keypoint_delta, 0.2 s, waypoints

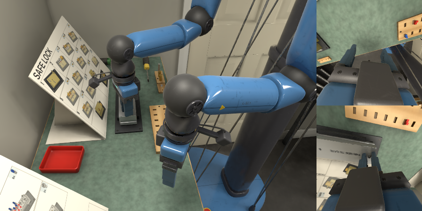R -94 501 533, 0 100 0, 47 0 -88, 16. L 50 461 294, 0 100 0, 37 0 93, 75. Base. Camera 575, 1 67 74, 100 -2 0

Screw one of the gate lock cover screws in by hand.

R500500500507499486492499514 L500500500 B500500500
